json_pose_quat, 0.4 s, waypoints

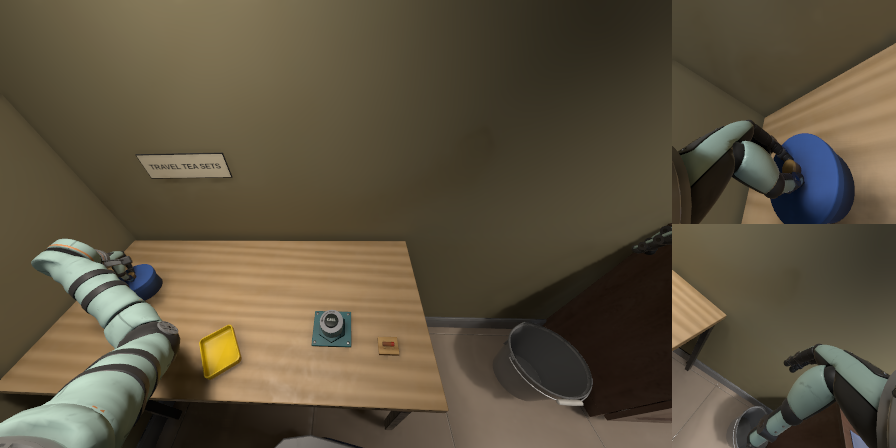R 422 -377 338, 0 0 -100, 100 0 0, 81, tips 13 -10 103, 18 89 104, 3 90 105. L 418 703 75, -1 2 -100, -74 -68 0, 9, tips 14 -22 104, 14 -48 105, 5 -38 53. Base. Camera 167 13 603, 72 18 -67, 20 -98 -4
{"right": {"position": [0.422, -0.377, 0.338], "rotation": [0.002, -0.707, -0.708, 0.001], "gripper": 0.081, "thumb": [0.013, -0.010, 0.103], "index": [0.018, 0.089, 0.104], "middle": [0.003, 0.090, 0.105]}, "left": {"position": [0.418, 0.703, 0.075], "rotation": [0.007, -0.915, 0.403, 0.011], "gripper": 0.009, "thumb": [0.014, -0.022, 0.104], "index": [0.014, -0.048, 0.105], "middle": [0.005, -0.038, 0.053]}, "base": [0.000, 0.000, 0.000]}

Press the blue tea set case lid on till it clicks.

{"right": {"position": [0.424, -0.373, 0.340], "rotation": [0.000, -0.707, -0.707, 0.000]}, "left": {"position": [0.418, 0.703, 0.079], "rotation": [-0.003, -0.914, 0.405, 0.017], "gripper": 0.000, "thumb": [0.014, -0.038, 0.100], "index": [0.015, -0.035, 0.101]}}
